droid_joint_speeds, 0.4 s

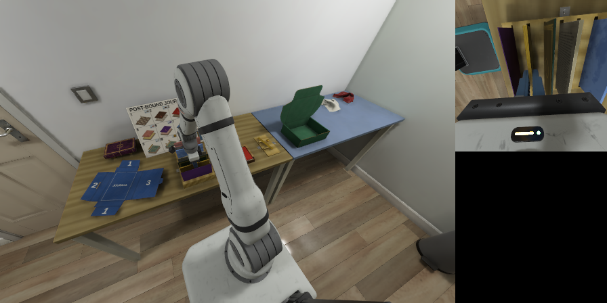R joints -5 31 115 0 34 99, 536 38 109, 0 0 -100, 100 -8 0, 5. Torso joints 506. Base. Camera -4 114 758, 61 -31 -73, -45 -89 0

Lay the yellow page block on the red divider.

[0.02, -0.24, -0.06, 0.00, 0.30, -0.02, 0.96, 0.000, 0.000, 0.000, 0.000]
